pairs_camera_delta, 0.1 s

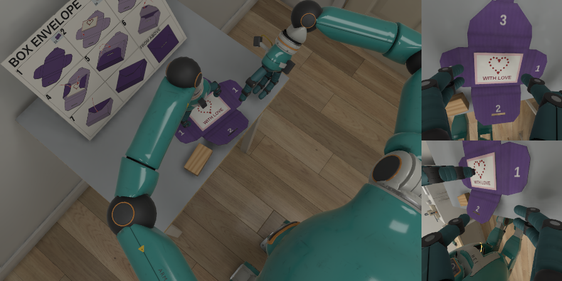R 111 -125 950, -47 69 54, 57 -23 79, 72, tips 0 -45 145, 12 44 147, -12 44 146. L -29 -90 960, 11 20 97, 75 -66 4, 94, tips 0 58 146, 12 -53 147, -12 -54 147. Base. Camera 1748, 0 -29 -96

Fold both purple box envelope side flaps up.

R: position x=-19 y=-25 z=+8 rotation rx=+1.7 ry=-0.2 rz=+1.1 grip=+1 thumb thumb_x=+0 thumb_y=+0 thumb_z=+0 index index_x=+0 index_y=+0 index_z=+0 middle middle_x=+0 middle_y=+0 middle_z=+0 | L: position x=-8 y=+7 z=-7 rotation rx=+2.5 ry=+2.9 rz=-0.8 grip=-16 thumb thumb_x=+0 thumb_y=-6 thumb_z=+0 index index_x=+0 index_y=+11 index_z=+0 middle middle_x=+0 middle_y=+12 middle_z=+0 | base forward=+0 left=+0 turn_left=+0.0
